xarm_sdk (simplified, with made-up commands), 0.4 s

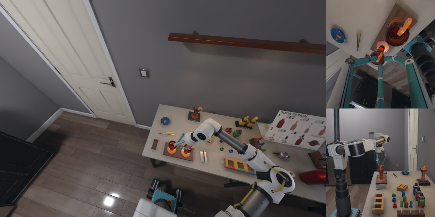R 442 17 175, -3 39 -92, -99 -17 -4, 21, tips 0 -17 200, 15 9 200, -15 8 199. Base. Camera 131 19 981, 58 21 -78, 34 -94 0
arm.set_servo_cartesian([442.5, 16.8, 175.1, -177.7, 23.1, -79.5])
arm.set_gripper_position(104)
arm.move_thumb(0.0, -17.3, 199.8)
arm.move_index(14.7, 8.9, 199.6)
arm.move_middle(-14.7, 8.3, 199.3)
base.move(0.0, 0.0, 0.0)

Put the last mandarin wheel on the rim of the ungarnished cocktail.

arm.set_servo_cartesian([423.0, 2.8, 237.4, -167.9, 18.1, -77.7])
arm.set_gripper_position(267)
arm.move_thumb(0.0, -36.1, 199.9)
arm.move_index(31.9, 18.1, 199.6)
arm.move_middle(-31.9, 18.0, 199.3)
base.move(-0.1, 0.1, 0.0)
